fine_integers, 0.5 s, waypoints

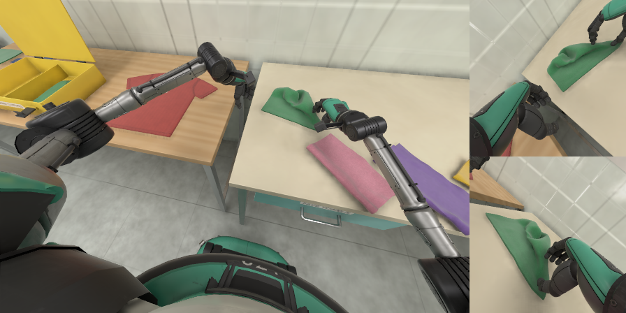R 655 -164 828, 43 13 -90, 86 24 45, 44, tips 15 18 124, 21 77 125, 4 77 125, -13 77 122, -27 79 109. L 623 119 888, 7 -3 -100, -91 40 -8, 44, tips 15 -17 124, 21 -77 126, 4 -77 126, -13 -77 121, -28 -79 109. Base. Head 14 49. Camera 135 20 1265, 53 16 -83, 24 -97 -3
65531,-16396,82836,17076,22432,5335,4401,1473,1766,12358,2103,7652,12510,396,7681,12509,-1282,7706,12183,-2746,7917,10910,62284,11872,88801,-16876,25961,-1039,4439,1506,-1741,12450,2067,-7664,12583,406,-7696,12561,-1257,-7728,12129,-2787,-7870,10886,0,0,0,2483,8487

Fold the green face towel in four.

65827,-16403,81802,17917,23364,3561,2943,1637,3022,12156,2103,6858,12410,396,7303,12410,-1282,7226,12182,-2746,7431,10909,66642,7518,87462,-15729,26964,-609,4514,1519,-1683,12450,2064,-7696,12579,410,-7730,12557,-1254,-7766,12128,-2782,-7904,10883,12,19,1,2478,8488
